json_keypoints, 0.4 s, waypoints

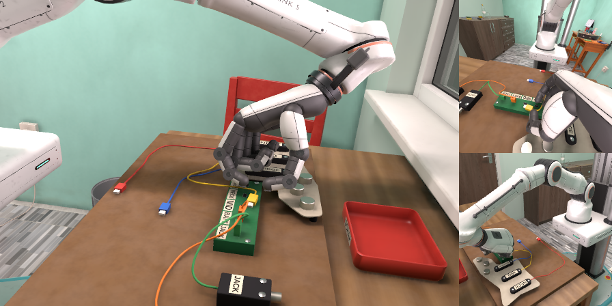R 621 21 812, -6 -46 -89, -99 10 1, 9, tips 25 45 155, 25 89 156, 9 62 105, -14 57 93, -30 55 85. Base. Camera 645 -515 1106, -12 91 -40, 99 15 6
{"arm": {"points": [628.0, 75.6, 918.7, 635.5, 19.0, 812.2, 606.7, 22.0, 812.5], "thumb": [24.6, 45.1, 154.8], "index": [24.9, 88.7, 156.4], "middle": [8.7, 61.9, 105.2], "ring": [-14.1, 57.0, 93.5], "little": [-30.1, 55.5, 84.8]}, "base": [0.0, 0.0, 0.000]}

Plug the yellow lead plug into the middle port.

{"arm": {"points": [623.7, 66.7, 907.7, 632.7, 10.0, 801.3, 603.7, 12.1, 801.7], "thumb": [24.7, 44.8, 154.0], "index": [24.7, 88.8, 156.3], "middle": [8.6, 62.3, 105.4], "ring": [-14.2, 57.8, 93.0], "little": [-29.8, 55.3, 84.1]}, "base": [-0.1, 0.0, 0.000]}
